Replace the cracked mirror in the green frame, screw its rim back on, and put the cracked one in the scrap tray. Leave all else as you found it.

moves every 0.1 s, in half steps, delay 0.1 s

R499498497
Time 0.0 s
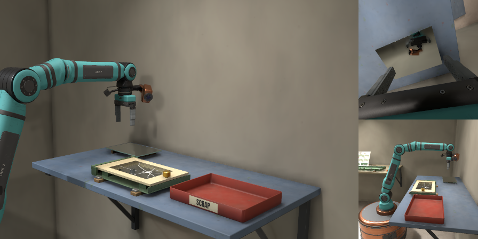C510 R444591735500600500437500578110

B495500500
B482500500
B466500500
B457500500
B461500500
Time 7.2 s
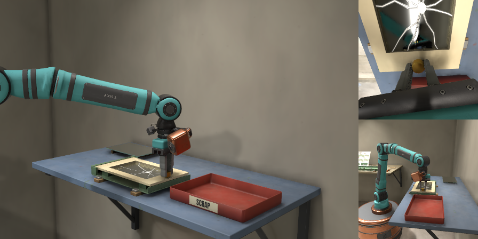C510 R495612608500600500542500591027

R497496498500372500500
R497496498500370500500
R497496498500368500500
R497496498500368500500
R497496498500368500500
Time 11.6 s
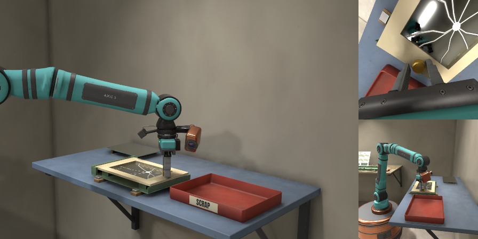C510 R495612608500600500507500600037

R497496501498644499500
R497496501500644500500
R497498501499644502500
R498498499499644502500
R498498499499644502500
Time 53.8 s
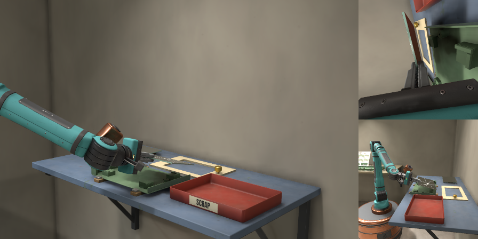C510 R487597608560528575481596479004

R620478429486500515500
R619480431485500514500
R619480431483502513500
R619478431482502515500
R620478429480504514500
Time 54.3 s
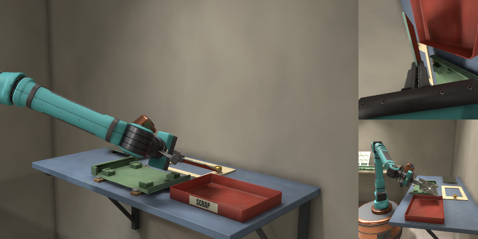C510 R512593593555545570470589467003

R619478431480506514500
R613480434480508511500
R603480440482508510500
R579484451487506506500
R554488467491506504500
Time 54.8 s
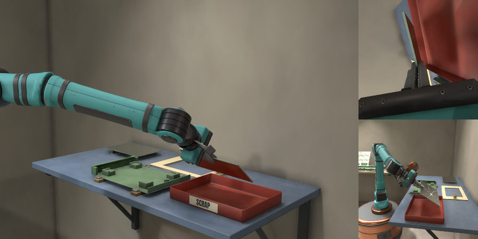C510 R536590580553560560459580456003

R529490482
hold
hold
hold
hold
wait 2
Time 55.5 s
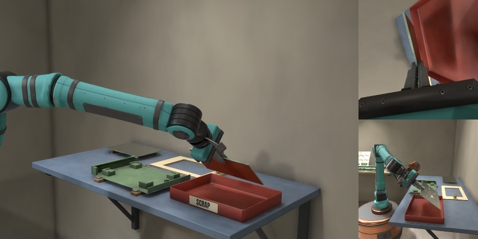C510 R540590577553562558458578455003

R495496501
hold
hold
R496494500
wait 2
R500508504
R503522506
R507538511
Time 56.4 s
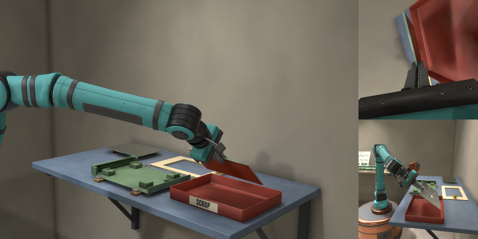C510 R540592578553562558458578455003

R509546512
R509546512
R507542511
R504532509503498499500
R501520505
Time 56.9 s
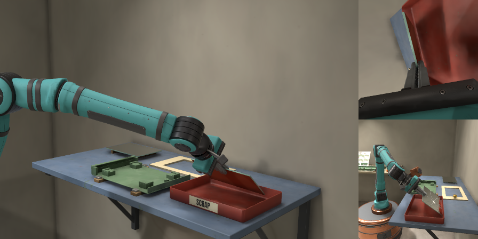C510 R542601580553562558458578455003

R501508503
R499504502
hold
hold
R498500503501500503500
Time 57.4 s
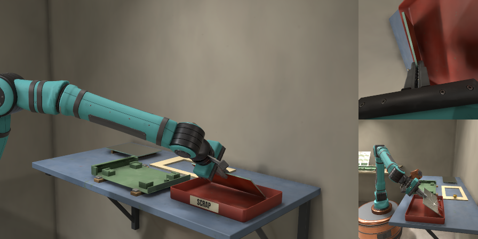C510 R542603580554560558460580455004

hold
hold
hold
R497496501501500498500
hold
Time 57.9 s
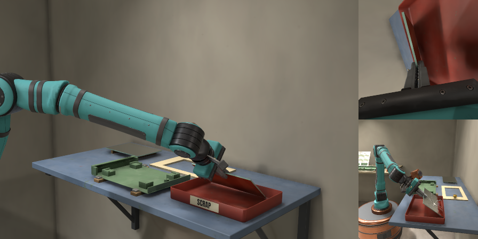C510 R542603580555560558460580455003

hold
R497494501502500501500
R497496501501500503540
R497496501500500500540
R497496501500500500540
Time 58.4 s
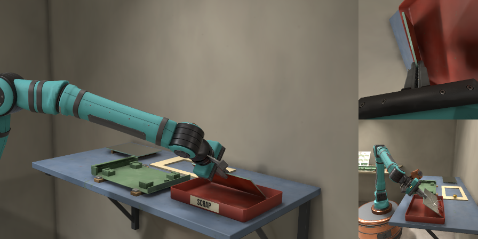C510 R542603581555561558459580455025

R498496499500500500540
R498494499500500500540
R497496498500500500540
R496496500500500500522
hold
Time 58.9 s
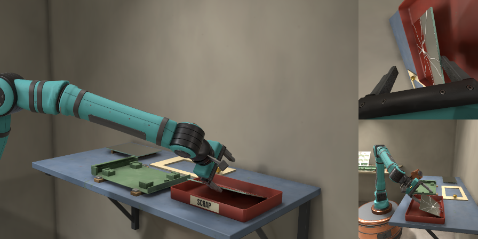C510 R542603580555561558459580455100

hold
hold
R499512502496498507500
R501530505491498511500
R501544505489498515500
R500546504487498514500
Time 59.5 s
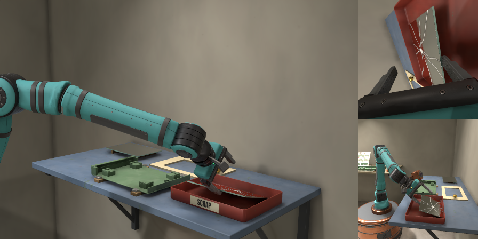C510 R543607581551565556456576452100

R491536495485500514500
R485524486485500514500
R479512481486500513500
R480506479489500510500
R481498482491500507500
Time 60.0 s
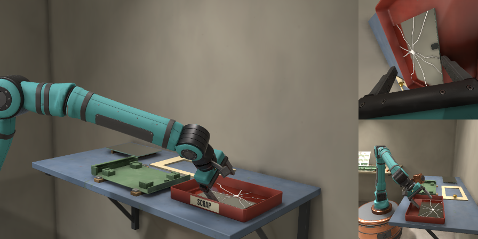C510 R540613578544575549449566445100

R484490484
R485470486
R486450492500500500500
R476424509506496497500
R464412530512494491500
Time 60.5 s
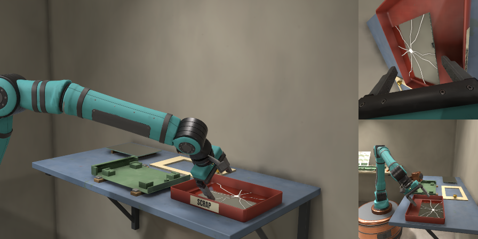C510 R537605577543576549449565444100

R445422558523490481500
R430446584529488475500
R421468604534490469500
R416476613535492467500
R412478615534496466500
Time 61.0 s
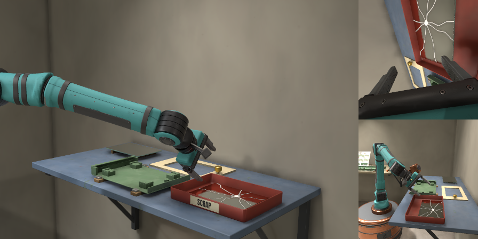C510 R524596593551557565465582455100

R410478614531498467500
R410480614528502468500
R411480612525504469500
R411480612524506470500
R411480612521508473500
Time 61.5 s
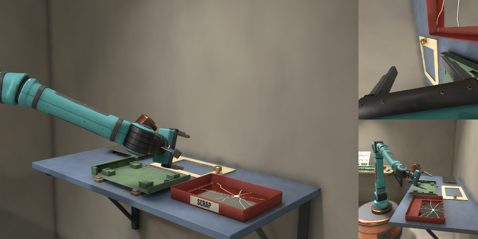C510 R505592620563527573488596475100

R410482610519508476500
R410482610515510479500
R409484609513508482500
R408484610511508485500
R408486610509508489500
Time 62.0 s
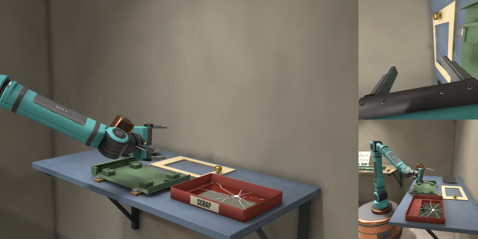C510 R486589643570510570500599485100

R409486611508508491500
R409488611506506494500
R409488609504504498500
R408488610502504501500
R408488610501502503500
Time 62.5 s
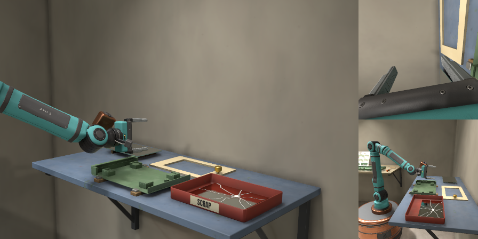C510 R470587664574506567503599488100

R407492612499500506500
R407492612498496508500
R407492612497494512500
R407492612496492514500
R406492614495490516500
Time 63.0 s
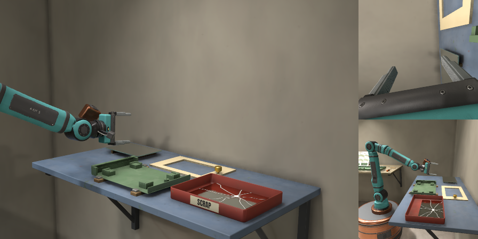C510 R451586688573512568496599486100

R408496613495488516500
R422510610493488519500
R442526598492490521500
R471536573491494520500
R493538547493496517500
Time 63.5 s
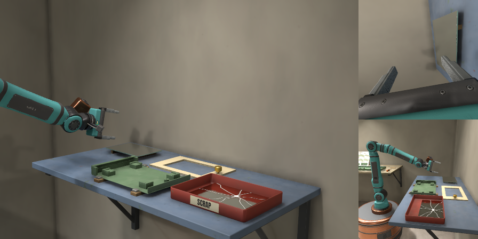C510 R436589710566525571484597480100

R504524521
R503512506
hold
R499496497500500500500
hold
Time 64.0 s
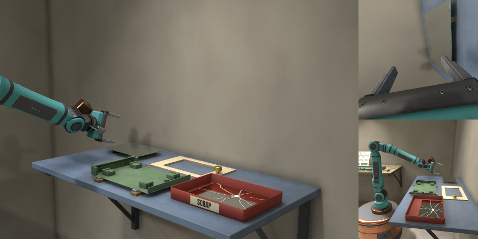C510 R437593713564529571480596478100

hold
hold
R500512500501500498466
R501528503504500498500
R502544504505500496500
R504548505506500494500
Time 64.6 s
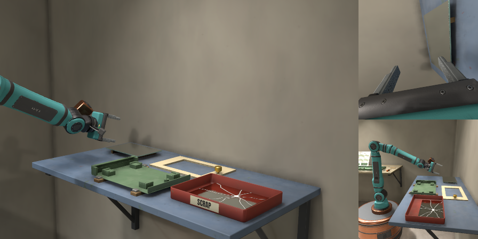C510 R437597713564528572481596480066

R504550505506500494500
R504552505506500494500
R503552502506500494500
R503550502506500494500
R503546502505500496500
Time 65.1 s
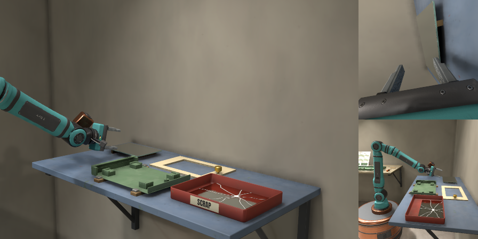C510 R438608714565522573485598483066

R502538504505500496500
R508522507
R512512512
R518500517
R522498522
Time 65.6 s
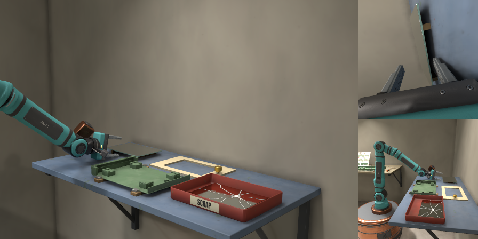C510 R440613716566519573487598485066

R524498526
R524498526
R521496524
R517496519
R512496512
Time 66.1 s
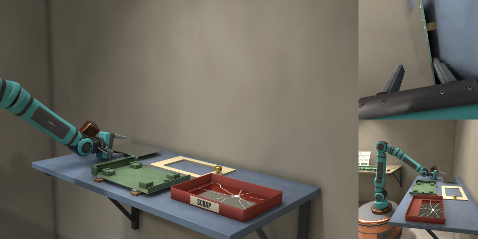C510 R445613721566520573487598485066

hold
hold
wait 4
R500498496
hold
hold
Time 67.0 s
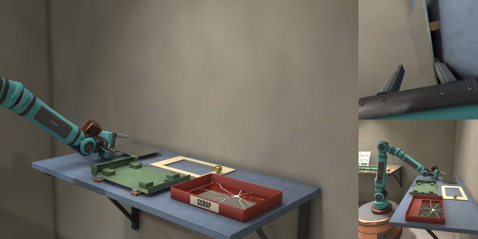C510 R446613722566520573487598485066

hold
hold
R498496499500502500460
R498496499500502500460
R498496499502500501460
R499496497502500501460
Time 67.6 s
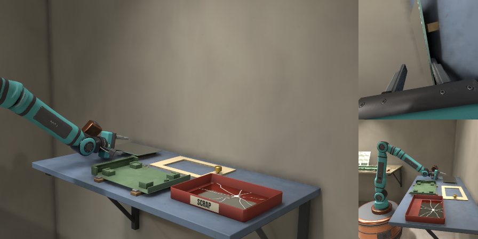C510 R446613722566520572487598485032

R499496497500500500475
hold
hold
hold
hold
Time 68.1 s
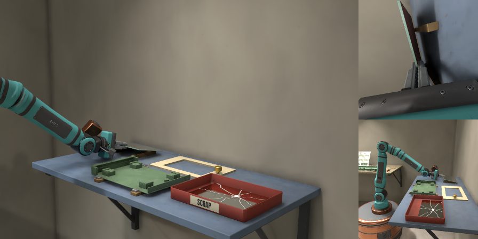C510 R446613722566520572486598485003

hold
R500474500506498494500
R499450497510494492500
R501420482514492487500
R504406458518490485500
R510418423516492484500
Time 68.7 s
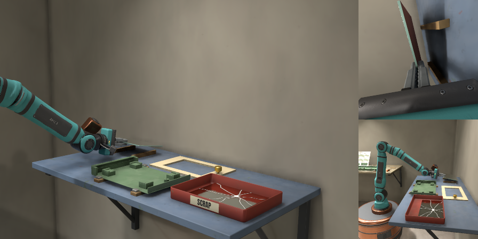C510 R446606721564514575491599489003

R517440392513494486500
R520464370508498491500
R522474363507500492500
R522480360
R523486361503502495500
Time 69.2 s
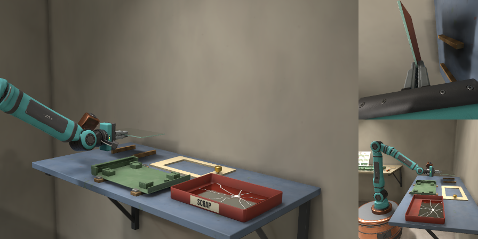C510 R450595698562504579499600496003

R523488361
R523492361502502497500
R522494360501502498500
R522496360500504500500
R522498360499504502500
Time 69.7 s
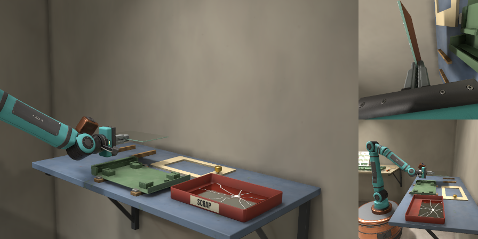C510 R454594669562502579501600497003

R524502359498506503500
R524504359495506504500
R526510360493506508500
R523512361492508509500
R522516367494508510500
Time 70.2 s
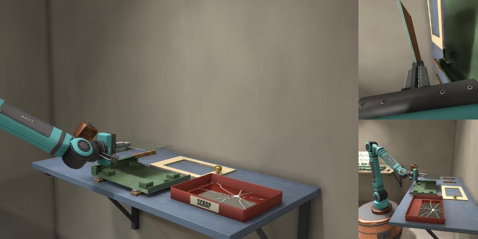C510 R459596640564508577496600493003

R518530390495508509500
R515544419496506507500
R510550455
R505544480
R501528494
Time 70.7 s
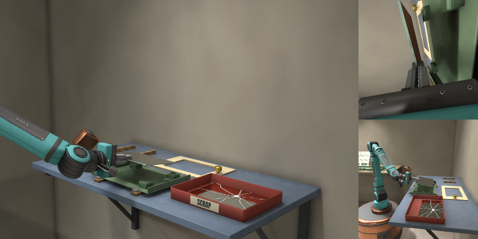C510 R462605621566515574490599489003

hold
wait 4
R497496501
hold
hold
R499504502
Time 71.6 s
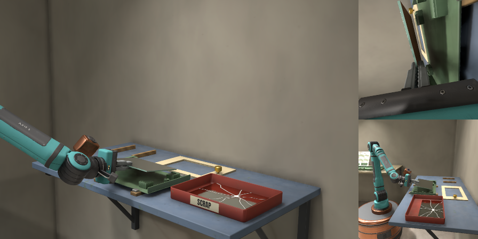C510 R462607621566515574490599489003

R499510502502500497500
R499514502
R498514499
R498512499
R498510499
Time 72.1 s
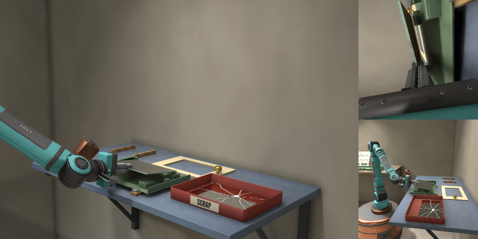C510 R462610621566514574490599489003

R499506502
R499502502
R499500502
R499498502
hold
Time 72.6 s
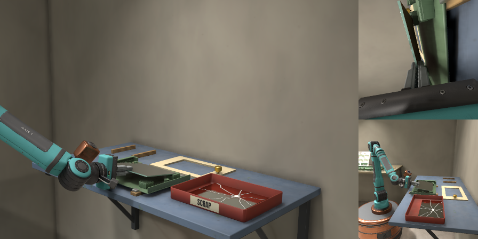C510 R462612621566514574490599489004

hold
hold
hold
R498496499
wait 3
R497498501500500500540
R497498501500500500540
R497498501500500500534
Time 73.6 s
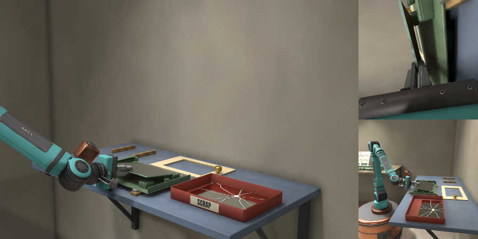C510 R462612621566514573490599489027

hold
hold
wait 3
R494498494
R488498488
R482496480
